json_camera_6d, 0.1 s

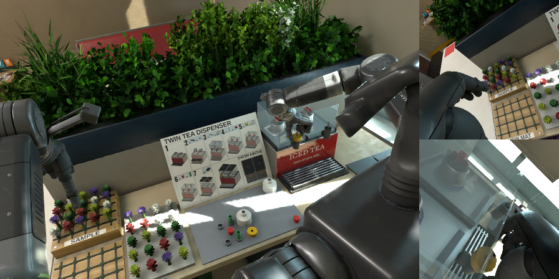R 343 -14 1095, 15 80 58, 90 -36 26, 23, tips 13 21 124, 19 73 125, 6 45 66, -10 42 59, -22 41 53. L -280 92 564, 13 82 56, 51 44 -74, 96, tips 15 12 123, 21 -106 124, 4 -106 125, -13 -107 122, -28 -104 102. Base. Camera 1670, -13 -82 -56
{"right": {"position": [0.343, -0.014, 1.095], "rotation": [-0.417, -0.476, 0.774, 0.896, -0.357, 0.263], "gripper": 0.023, "thumb": [0.013, 0.021, 0.124], "index": [0.019, 0.073, 0.125], "middle": [0.006, 0.045, 0.066], "ring": [-0.010, 0.042, 0.059], "little": [-0.022, 0.041, 0.053]}, "left": {"position": [-0.280, 0.092, 0.564], "rotation": [0.852, -0.383, 0.357, 0.508, 0.435, -0.744], "gripper": 0.096, "thumb": [0.015, 0.012, 0.123], "index": [0.021, -0.106, 0.124], "middle": [0.004, -0.106, 0.125], "ring": [-0.013, -0.107, 0.122], "little": [-0.028, -0.104, 0.102]}, "base": [0.000, 0.000, 0.000]}

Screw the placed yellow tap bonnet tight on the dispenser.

{"right": {"position": [0.343, -0.014, 1.096], "rotation": [-0.417, -0.476, 0.775, 0.896, -0.356, 0.263], "gripper": 0.014, "thumb": [-0.004, 0.029, 0.124], "index": [0.036, 0.065, 0.125], "middle": [0.006, 0.045, 0.068], "ring": [-0.010, 0.042, 0.059], "little": [-0.021, 0.041, 0.055]}, "left": {"position": [-0.280, 0.092, 0.564], "rotation": [0.852, -0.382, 0.358, 0.508, 0.436, -0.743], "gripper": 0.096, "thumb": [0.015, 0.012, 0.123], "index": [0.021, -0.106, 0.124], "middle": [0.004, -0.106, 0.125], "ring": [-0.013, -0.107, 0.122], "little": [-0.028, -0.104, 0.102]}, "base": [0.000, 0.000, 0.000]}
